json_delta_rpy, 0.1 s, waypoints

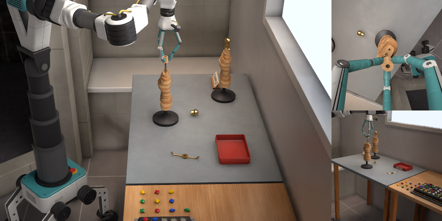R 357 -485 324, -2 2 -100, -71 70 3, 18, tips 0 -13 199, 14 9 199, -13 8 199. Base. Camera -1046 -1783 1285, 62 57 -54, 68 -73 0

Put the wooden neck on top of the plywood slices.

{"arm": {"position": {"x": 0.0, "y": 0.0, "z": -4.0}, "rotation": {"roll": -0.4, "pitch": 0.1, "yaw": 0.0}, "grip": 0.02, "thumb": {"thumb_x": 0.0, "thumb_y": 8.7, "thumb_z": -2.3}, "index": {"index_x": -14.8, "index_y": -7.4, "index_z": -5.8}, "middle": {"middle_x": 12.3, "middle_y": -7.2, "middle_z": -4.4}}, "base": {"forward": -0.4, "left": -0.5, "turn_left": 0.0}}
